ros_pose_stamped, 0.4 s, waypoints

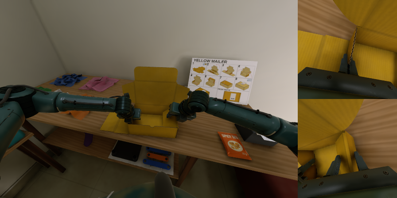R 497 -76 65, 43 26 -86, 2 -96 -28, 43. L 502 146 23, 50 1 -87, 2 -100 0, 3. Base. Camera 113 10 457, 80 9 -59, 11 -99 0
right_pose: {position: {x: 0.4966, y: -0.0760, z: 0.0653}, orientation: {x: -0.965, y: 0.023, z: -0.221, w: 0.140}}
right_gripper: {position: 0.0427}
left_pose: {position: {x: 0.5020, y: 0.1461, z: 0.0231}, orientation: {x: -0.966, y: -0.010, z: -0.258, w: 0.002}}
left_gripper: {position: 0.0026}
base: {forward: 0.0000, left: 0.0000, turn_left: 0.000}

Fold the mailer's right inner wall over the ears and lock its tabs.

right_pose: {position: {x: 0.4992, y: -0.0800, z: 0.0343}, orientation: {x: -0.976, y: -0.012, z: -0.218, w: -0.018}}
right_gripper: {position: 0.0259}
left_pose: {position: {x: 0.5008, y: 0.1457, z: 0.0239}, orientation: {x: -0.966, y: -0.009, z: -0.258, w: 0.006}}
left_gripper: {position: 0.0216}
